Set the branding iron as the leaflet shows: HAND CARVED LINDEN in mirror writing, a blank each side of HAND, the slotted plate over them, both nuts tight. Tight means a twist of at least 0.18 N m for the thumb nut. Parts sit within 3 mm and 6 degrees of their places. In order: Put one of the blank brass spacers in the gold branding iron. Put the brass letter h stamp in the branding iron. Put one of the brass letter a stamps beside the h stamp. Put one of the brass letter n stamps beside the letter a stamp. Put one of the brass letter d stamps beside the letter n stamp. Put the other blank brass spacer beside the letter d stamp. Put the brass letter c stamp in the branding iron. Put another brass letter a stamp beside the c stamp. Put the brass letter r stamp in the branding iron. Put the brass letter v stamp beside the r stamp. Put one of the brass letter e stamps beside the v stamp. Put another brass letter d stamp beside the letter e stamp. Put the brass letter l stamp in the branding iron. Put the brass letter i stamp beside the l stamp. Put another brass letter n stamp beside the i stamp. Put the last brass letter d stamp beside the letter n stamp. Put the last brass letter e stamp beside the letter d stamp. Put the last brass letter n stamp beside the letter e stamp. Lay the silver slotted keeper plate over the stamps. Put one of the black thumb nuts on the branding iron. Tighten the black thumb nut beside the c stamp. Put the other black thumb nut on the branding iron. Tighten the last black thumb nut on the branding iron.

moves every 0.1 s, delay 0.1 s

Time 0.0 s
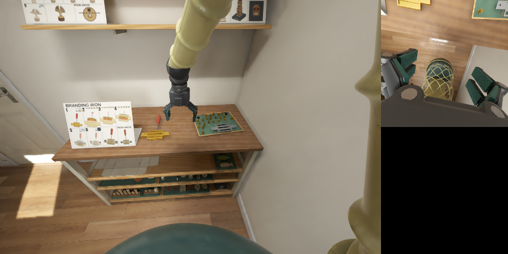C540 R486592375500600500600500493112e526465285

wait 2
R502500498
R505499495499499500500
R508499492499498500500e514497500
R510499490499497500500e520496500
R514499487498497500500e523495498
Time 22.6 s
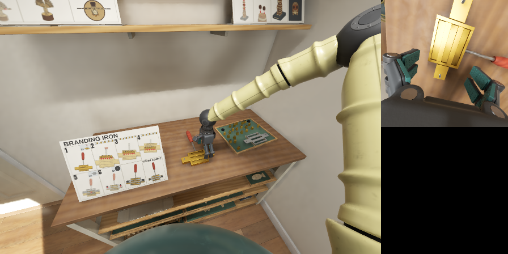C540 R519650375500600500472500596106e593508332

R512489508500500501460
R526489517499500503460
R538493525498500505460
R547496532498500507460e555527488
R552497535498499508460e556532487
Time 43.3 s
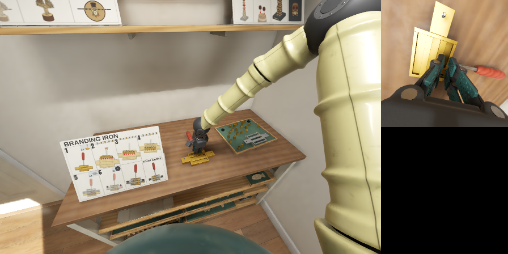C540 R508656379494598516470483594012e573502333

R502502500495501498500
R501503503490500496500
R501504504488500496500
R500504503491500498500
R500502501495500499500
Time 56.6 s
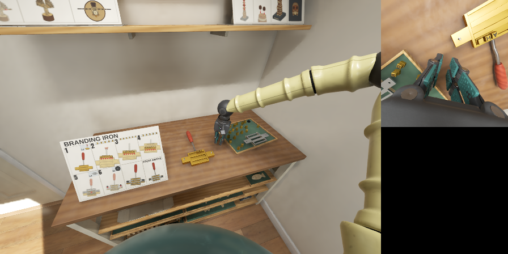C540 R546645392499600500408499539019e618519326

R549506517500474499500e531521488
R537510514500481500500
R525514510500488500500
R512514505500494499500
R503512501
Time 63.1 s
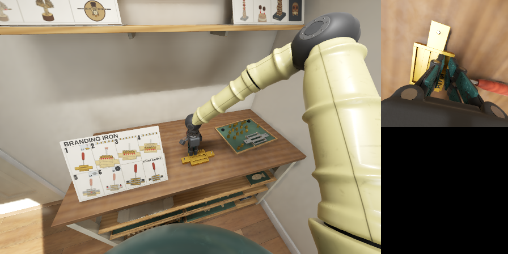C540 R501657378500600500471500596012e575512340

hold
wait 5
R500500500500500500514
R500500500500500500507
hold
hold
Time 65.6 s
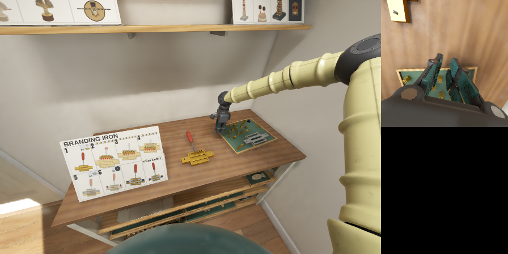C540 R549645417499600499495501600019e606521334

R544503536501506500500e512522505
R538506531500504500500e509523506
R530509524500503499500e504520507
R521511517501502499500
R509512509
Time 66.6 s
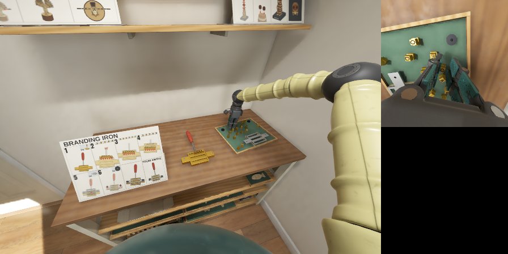C540 R574652437500600500506500600019e611536338

hold
hold
hold
R500507501
R500515502
R500517501500499500500
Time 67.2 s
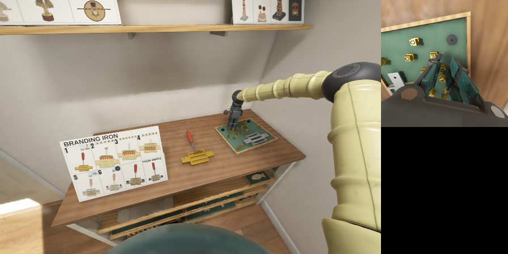C540 R575653437500600500506500600019e611537339

R500512500
R500505499
R499501499500500500481
hold
hold
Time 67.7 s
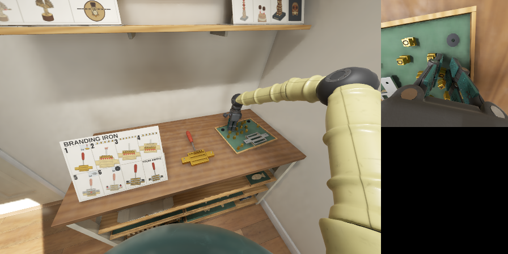C540 R575658437500600500505500600015e610540340

hold
R500498500
R500489500
R498479498
R487471490501499500500
R474470480502497499500e500472488
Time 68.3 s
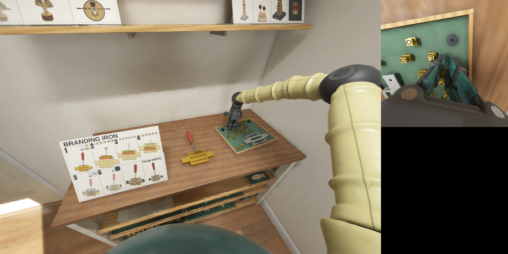C540 R574654437499600500505500600012e610537339

R460477470502495499500
R451487462502495500500
R447493460503494500500
R446495459503493501500e485474493
R447498458503492501500e484478495
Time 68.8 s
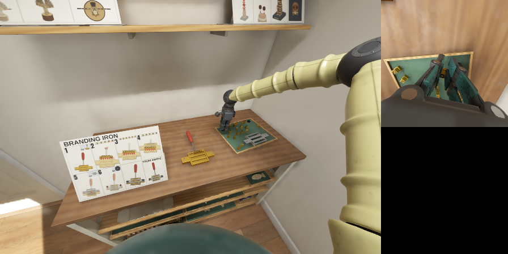C540 R556644423500600505498495600012e606520333

R448499458503492501500e479478496
R447500459503492501500e474479498
R446500459503492501500e469480499
R447500459503492501500e465480499
R448501459503493501500e462481499
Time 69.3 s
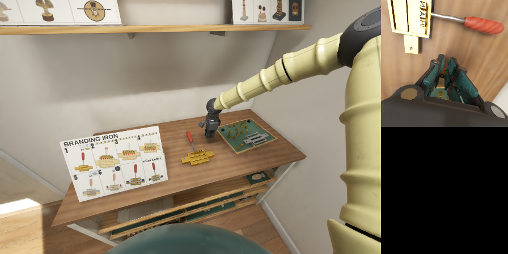C540 R525644398498599512482488598012e593507331

R451502462503494501500
R455503466502495501500
R463504472501496501500
R472507479
R485510489500499501500e483502504
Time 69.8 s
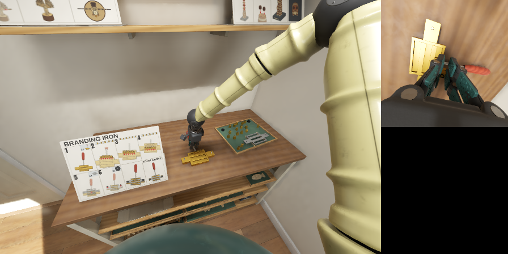C540 R500645379496599517472483594012e571497330

R495511497e492505505
R500507500e498505504
R500502500
hold
hold
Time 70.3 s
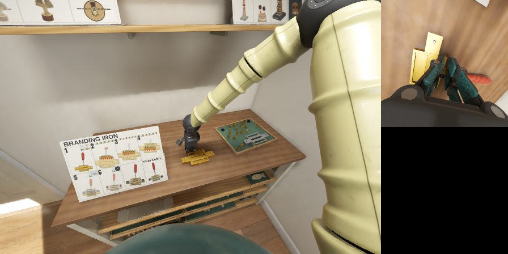C540 R496649376494598516471483594012e566499331

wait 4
R500500500
hold
hold
R500500500
hold
hold
R501504499
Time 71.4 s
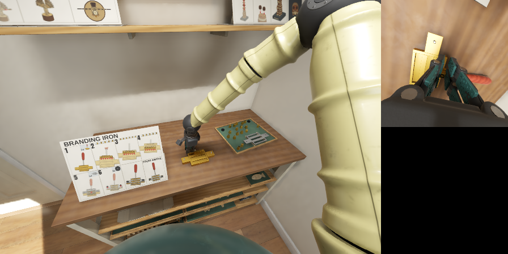C540 R496650376494598516471483594012e566499331

R502509497500499499500
R501511498
R499510499
R499509499
R501507500
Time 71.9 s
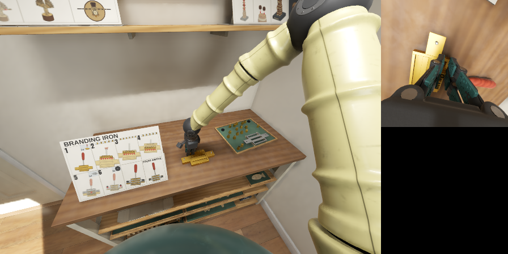C540 R496654375495599516470483594012e563500333

R502504499
R503503498
R502502501495500498500
R501503502489500496500
R502504503488500497500
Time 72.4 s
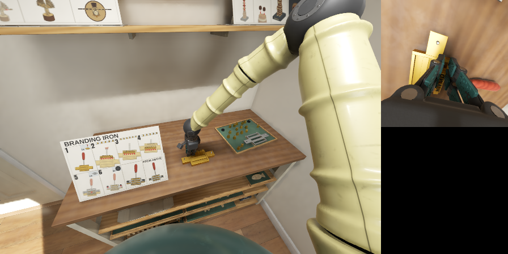C540 R497656376497599512470488595012e564502335

R501504502491500498500
R501502501495500498500
hold
hold
R501500500500500500515
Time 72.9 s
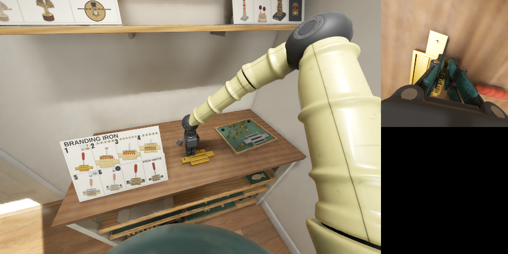C540 R497657376500600500469500595012e571512340

R501500500500500500507
hold
hold
R499498500
R500489500e504495496
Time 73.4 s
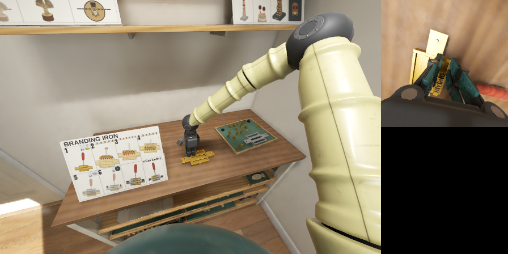C540 R497657376500600500469500595019e571512340

R503479502500501500500e512492492
R519476511500503502500e529494490
R537478522499506503500e546500489
R550485530498509505500e557508488
R557491533498512507500e560514487
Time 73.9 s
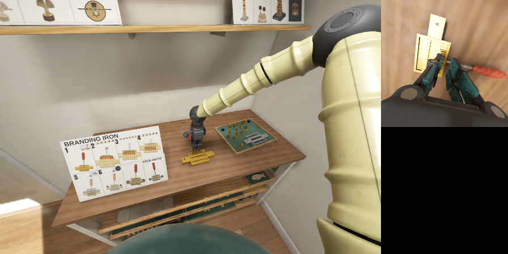C540 R508647383497600499476500597019e583509336

R559493534499513507500e559517486
R559494534500514507500e556519485
R559496534500515508500
R560498535500515509500
R560499535501515509500
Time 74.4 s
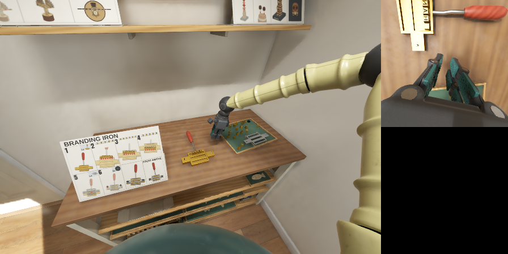C540 R540644402481598500502500600019e615519328

R560498534501516508500e541524482
R560498533502516508500e538525483
R560500533503515508500e534525484
R560500533503514507500e529525486
R559502532503513507500
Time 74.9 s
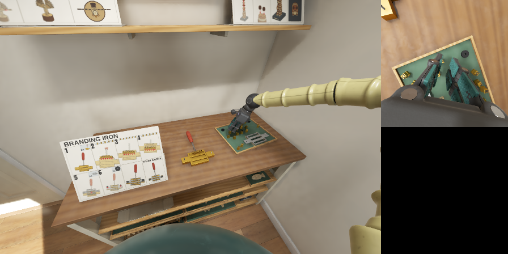C540 R573644420467594510530500595019e636533319

R555502530503512506500
R550504526503510504500
R539507521502507503500
R528510516502504502500
R514513509501502500500
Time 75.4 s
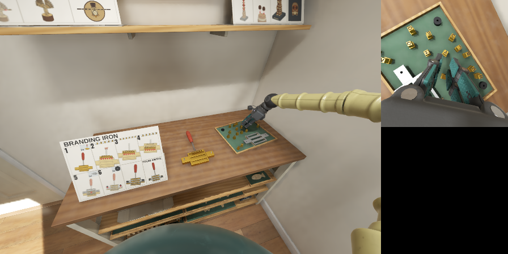C540 R600646435461590519546501589019e646545315

R504512503
R498506500
R498502499
hold
hold
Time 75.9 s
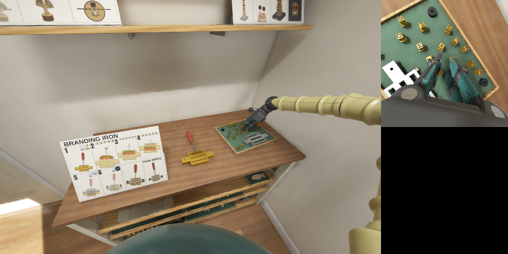C540 R602651436462590521547500588019e646549317

hold
hold
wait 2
R499506499
R498513498500500501500
R498515499
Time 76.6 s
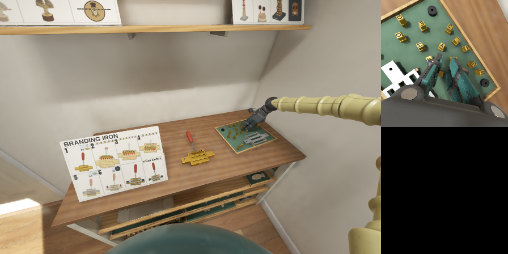C540 R602652436461590521547500588019e646549317

R500511500
R499504500
R499500499500500500481
hold
R500500500
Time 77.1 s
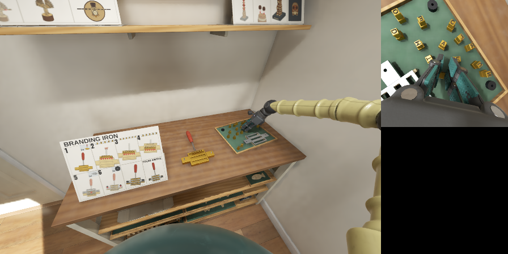C540 R602656436461590520547501588013e646552318

hold
R499498500
R499490500e502497496
R497480499e503492494
R487472493501498499500
R473470485501495499500
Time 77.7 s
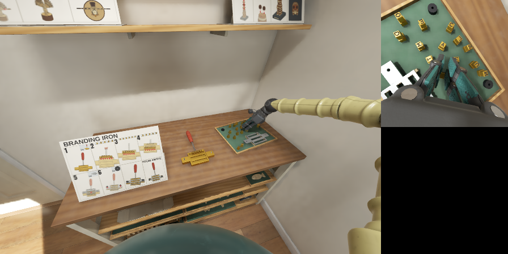C540 R601652435461590521547501588012e646551316

R457478477501493499500
R447486472501491499500
R443493468502489499500e496485497
R442495468502487500500
R443496467502487500500
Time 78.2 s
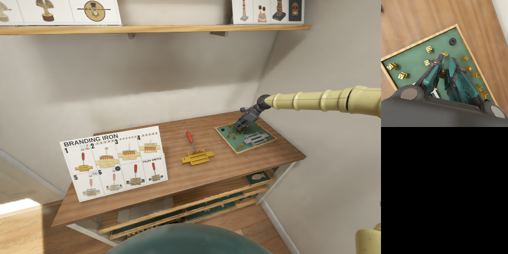C540 R579642423460590518535496594012e645539313

R443498468502486500500
R442499467503485500500
R442499467503485500500e487492509
R443499468503486500500e485493511
R444500468503486500500e483493513
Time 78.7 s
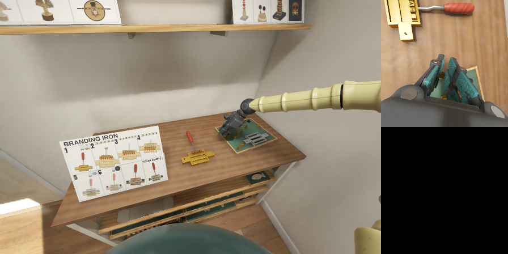C540 R548641405457589512509491599012e639532316

R444501468503486500500
R444501468502487501500
R444501467502487501500
R445501468502488501500
R448502471502490501500e470492517
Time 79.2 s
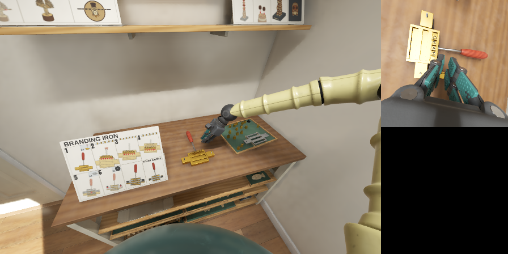C540 R518642388455589506484485598012e626527324

R453503474502492501500e470493516
R462505479501495501500e473495514
R472506485501497500500e477496512
R485509491500498500500e485501509
R495511497
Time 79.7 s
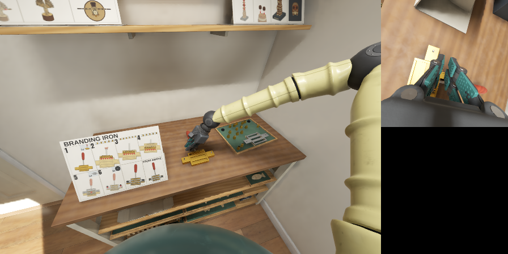C540 R495644375454589502472483594012e610523333

R500508500
hold
hold
hold
hold
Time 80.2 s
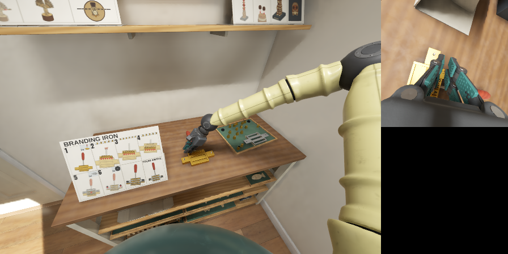C540 R494647374453588502471483594012e608524334

hold
hold
R499504500
R498508500501499500500
R498509501
R499508500
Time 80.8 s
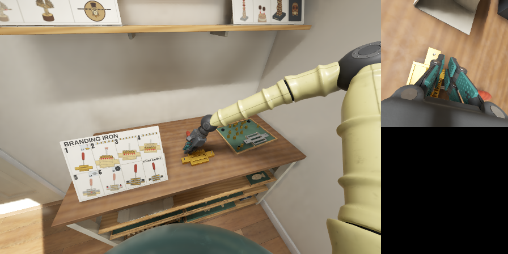C540 R494649374453588502470482594012e608524335

R499507499
R500505499
R501503500
R502501501
R503501501
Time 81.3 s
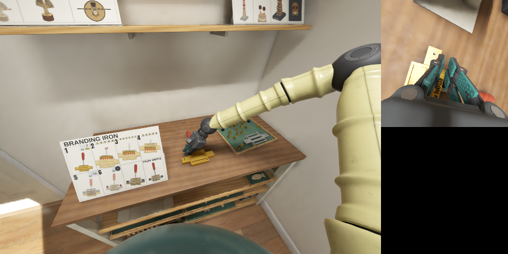C540 R494653374453588502470482594012e606526336

R503501501
R502502500
R501503500
R501503499
R501502498499500499500
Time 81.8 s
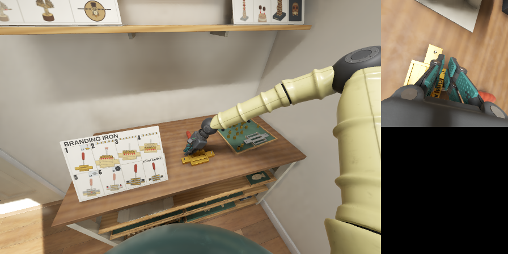C540 R494654374453588502470482594012e608527336

R501502500494500498500
R500503503489500496500
R500504504489500496500
R499504503491500497500
R500501502495501498500
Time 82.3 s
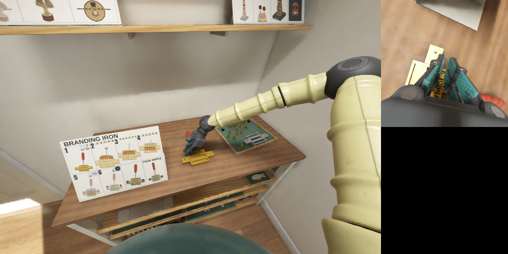C540 R494655375457590491469495595012e608534339

R500500501
R500500500500500500500
R501500500
hold
hold
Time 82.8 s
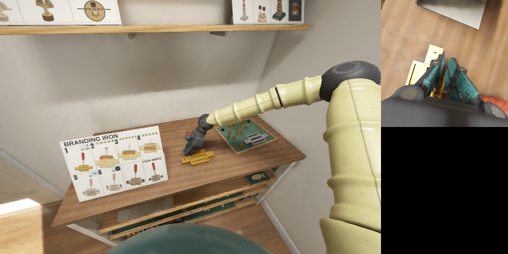C540 R494655376458590487470500595012e608536340

R500500500500500499514
R500500500500500499507
R500500500500500500500
R500500500
R500494500
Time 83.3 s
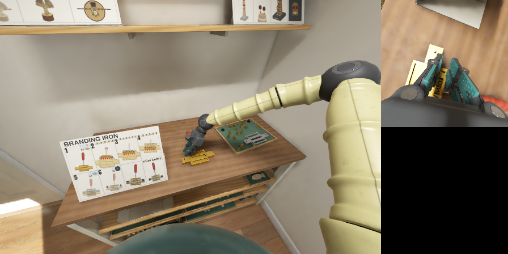C540 R494655376458590487470500595019e608536340

R499484500500501500500
R501470502501506500500e507481488
R506458506501513500500e510469480
R515454515500521500500e510460474
R525456526499528500500e509456470
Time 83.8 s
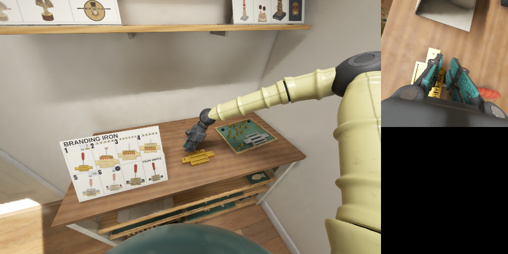C540 R495644377457590492479499598019e611527335

R534464534499532500500
R539474538500534500500
R540483538500535500500
R540488538500536500500
R539492537500535499500
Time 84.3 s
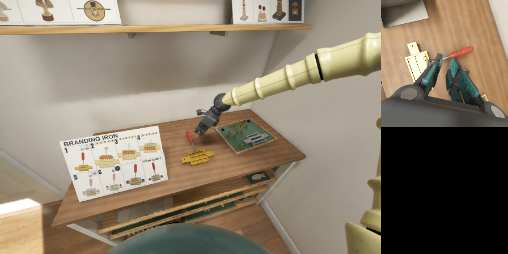C540 R513626395458589517538500593019e611505320

R539495536500536499500
R539498535500536499500
R539499535500536499500
R539500535501535499500
R540501534501536498500
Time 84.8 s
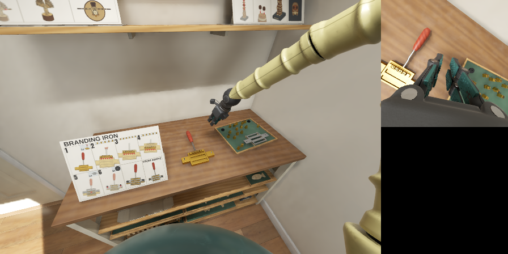C540 R535624414477590538587502550019e589488316

R531501526500528498500
R514501513500514499500
hold
hold
hold
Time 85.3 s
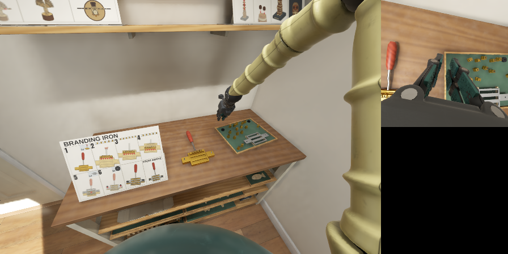C540 R547624425493590544599501513019e569485318

hold
hold
R500501499
R499501499
hold
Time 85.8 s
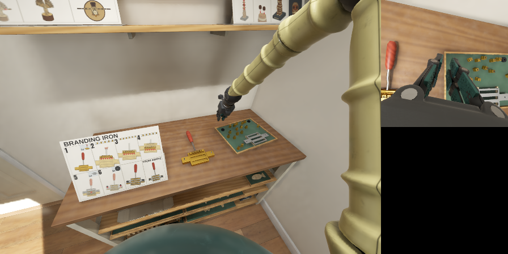C540 R547624425494590544599501513019e568485319

hold
R500500500
hold
R500501501
R500502502499502500500e502503503
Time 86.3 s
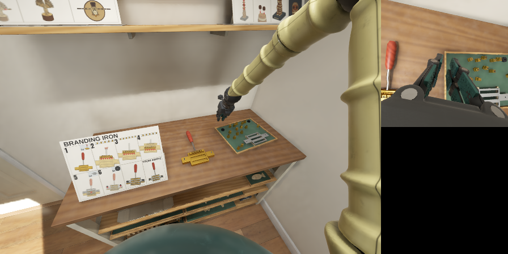C540 R547625425494590544599501513019e568485319

R502505503498504501500e504506505
R503508505498506501500e506508508
R505510508497508501500e508511511
R507512510496509501500e509514513
R509515511496511501500e510518514
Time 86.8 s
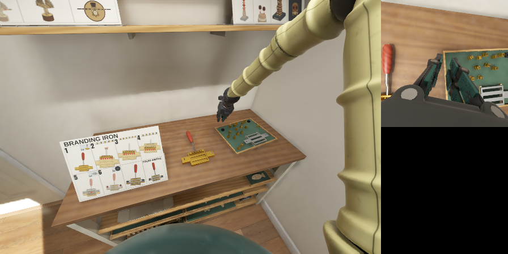C540 R549628427496591541600502504019e570489322

R512516513497514501500e511519515
R515516514498516500500e512521515
R517517515498517499500e512522516
R519517516499517499500e512524516
R522516517500518498500e512523514
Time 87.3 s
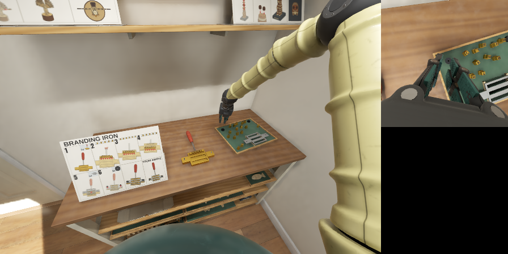C540 R556637434506594535597502477019e577500330

R524515516501518498500e511524514
R524513515502518497500e510522512
R523512514503517497500e509521511
R522510513503516497500e508519510
R520509511503514497500e507516508
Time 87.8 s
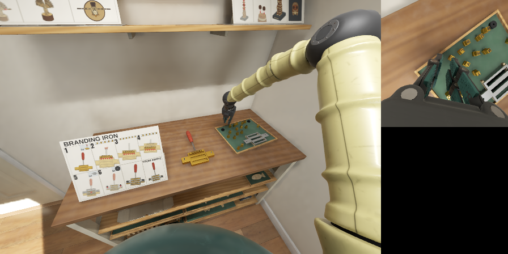C540 R568645443520593532585500447019e584512337

R517507509504511498500e505513506
R513505507503508498500e503510504
R508502504502505498500e502507503
R504501502501503499500
hold
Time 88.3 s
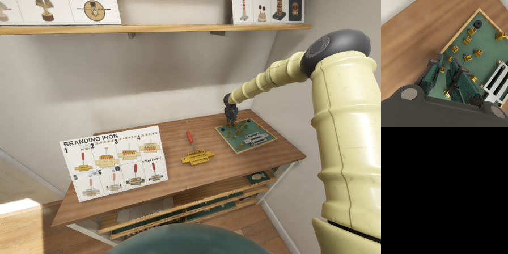C540 R577648447530590532573500432019e587519341

hold
hold
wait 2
R500499499
R500498499
hold
